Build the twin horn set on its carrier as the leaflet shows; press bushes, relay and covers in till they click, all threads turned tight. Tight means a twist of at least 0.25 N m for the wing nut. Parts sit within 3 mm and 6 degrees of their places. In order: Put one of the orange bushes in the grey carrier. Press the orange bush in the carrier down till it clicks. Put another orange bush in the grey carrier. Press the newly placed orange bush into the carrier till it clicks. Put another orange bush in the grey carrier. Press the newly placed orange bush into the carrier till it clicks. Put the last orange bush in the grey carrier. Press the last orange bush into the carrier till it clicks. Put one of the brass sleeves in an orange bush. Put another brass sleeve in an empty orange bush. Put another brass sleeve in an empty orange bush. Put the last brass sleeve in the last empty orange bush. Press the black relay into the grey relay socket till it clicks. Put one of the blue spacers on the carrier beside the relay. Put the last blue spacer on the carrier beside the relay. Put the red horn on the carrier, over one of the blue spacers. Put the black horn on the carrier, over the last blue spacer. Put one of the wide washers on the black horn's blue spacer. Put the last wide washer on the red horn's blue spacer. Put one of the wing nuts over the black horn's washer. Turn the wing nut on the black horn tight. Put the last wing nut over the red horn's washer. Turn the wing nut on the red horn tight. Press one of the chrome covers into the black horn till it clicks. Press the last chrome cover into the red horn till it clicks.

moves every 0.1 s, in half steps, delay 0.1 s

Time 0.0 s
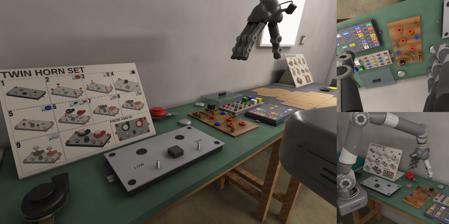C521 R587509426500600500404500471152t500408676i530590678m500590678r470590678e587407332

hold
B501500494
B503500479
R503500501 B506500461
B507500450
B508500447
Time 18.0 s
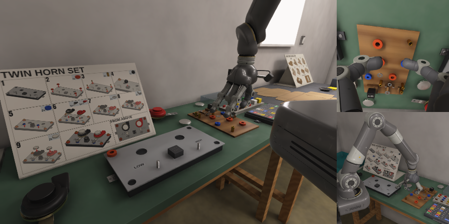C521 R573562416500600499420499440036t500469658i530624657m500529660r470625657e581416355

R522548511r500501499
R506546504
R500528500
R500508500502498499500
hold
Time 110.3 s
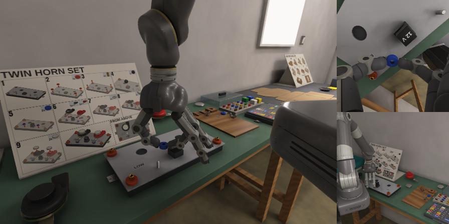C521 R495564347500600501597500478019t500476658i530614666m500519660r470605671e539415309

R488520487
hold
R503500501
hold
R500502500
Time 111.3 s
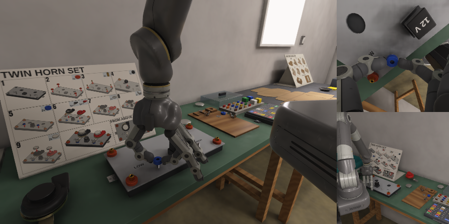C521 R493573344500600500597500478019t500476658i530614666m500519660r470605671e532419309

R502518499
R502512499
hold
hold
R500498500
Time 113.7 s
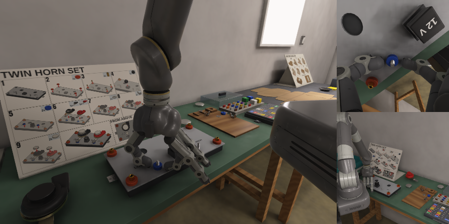C521 R492576344500600500597500478032t500471658i530623659m500526660r470622659e529421310

R506432509500502500500i500502498
R529436540502514499500i500503497
R554456575504526499500i500503497r500501499
R569478597504532499500i500505496
R574494604505532496500
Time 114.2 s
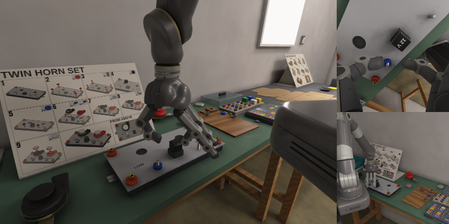C521 R500562355500600502594501465032t500471658i530620661m500526660r470624657e539414309

R574500604505532496500e500506543
R571502603505534496500e499508546
R574500604507534495500i500502498e492512544
R574500604507534495500e487516544
R572500605507534495500
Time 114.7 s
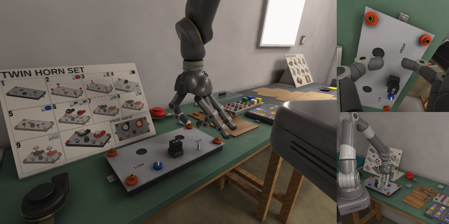C521 R521562384505600505578500437032t500471658i530623658m500526660r470625657e540416321

R574502604505534496500
R573500602505534496500
R573500602505532496500
R571500603504532494500i500503497
R572500605504534494500
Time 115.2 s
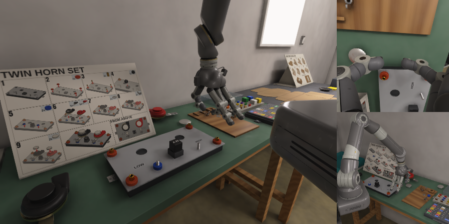C521 R541562413511599506554500416032t500471658i530623659m500526660r470625657e537423337

R572500605504534494500
R573500602504532494500
R573502602504532494500
R570506599504532494500
R556522581502526495500
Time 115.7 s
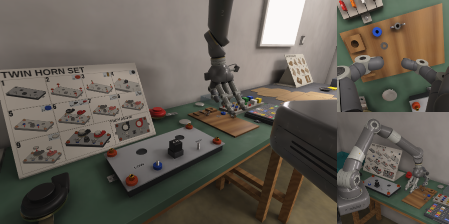C521 R562563441518598504524499403032t500471658i530622659m500526660r470625657e534437356

R539536555503518497500
R520546529
R506546509503502501500
R500530500
hold
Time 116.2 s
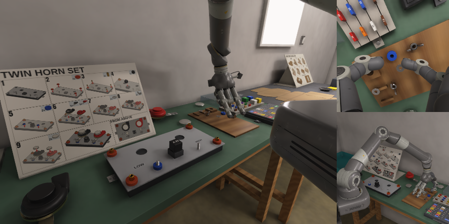C521 R569573452520598502512499401032t500471658i530622659m500526660r470625657e536451370

hold
hold
R500514500
R500526500
R500530500
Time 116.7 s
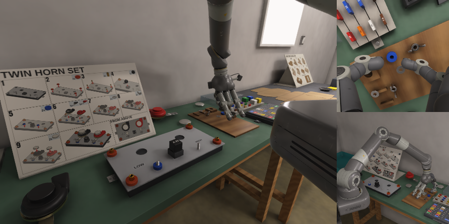C521 R569576452520598503512500401032t500471658i530622659m500526660r470625657e535452370

R500526500
R502520499
R503512501
R500506500
hold
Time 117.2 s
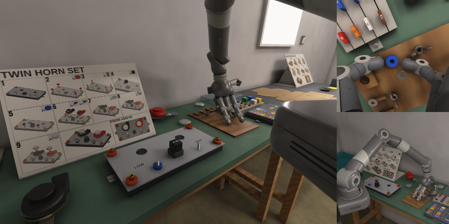C521 R569581452520598502512500401032t500471658i530622659m500526660r470625656e535456372

hold
Rt500505500i500502498m500495500
hold
Rt500505500m500495500
Rt500504500m500495500
Rm500495500
Rt500503500m500495500
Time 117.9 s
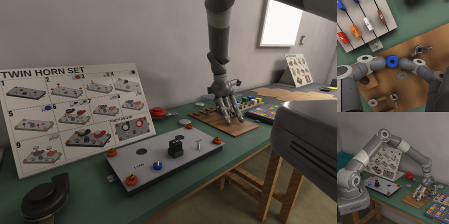C521 R569581452520598502512500401021t500476658i530621660m500520660r470625656e535456373

Rt500500499m500498499r500499501
Rt500501499i500499500m500497498r500494505
R500484500i500497503r500493506e505486496
R500450500t500503499i500496503m500496498r500493506e507468484
R490428480502492499500i500498502m500497499r500492506e500446461
R471432445500482500500r500492506e492428436
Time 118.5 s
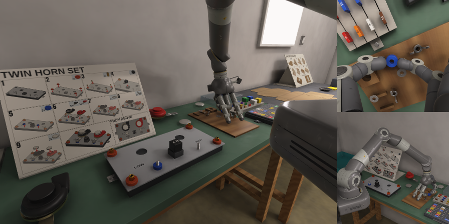C521 R569576452520598503512500401019t500476658i530617664m500518660r470620661e536453371

R453452415499472498500i500497502r500492506e488424421
R447478399499466498500i500498501m500496499r500493505e486430415
R444496391499462498500i500498502r500494504
R441500390497462499500i500496503
R441500390498462501500i500495503r500497502
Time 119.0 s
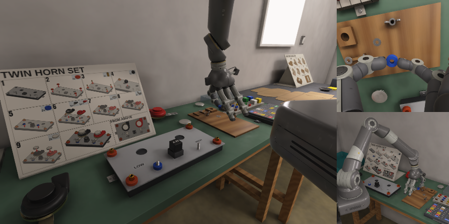C521 R557566430519598509539501408018t500476658i530614666m500518660r470609669e533433350

R441500390500462500500i500498501
R443500389499462498500i500499501m500496498
R441500390497464499500i500497502r500499500
R442500392498464501500i500497501
R444500391498462501500i500501499
